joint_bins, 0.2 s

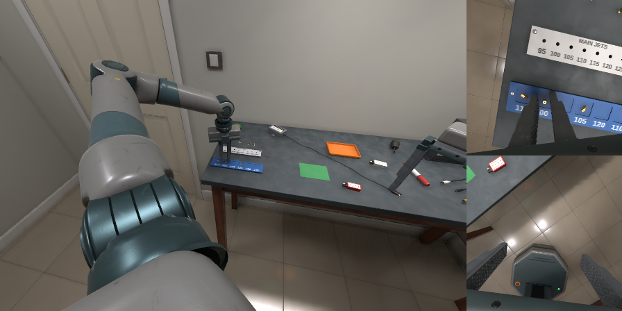R joints 110 11 -95 90 -70 89 -102, 574 40 251, 0 0 -100, 0 -100 0, 128. L joints -3 98 -19 104 94 -66 78, 420 633 21, 1 -1 -100, 91 -40 1, 19. Torso joints 697. Camera 101 75 582, 42 64 -64, 84 -54 0

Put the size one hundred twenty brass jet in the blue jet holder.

128 128 128 128 128 128 128 255 130 131 129 127 132 125 126 38 128
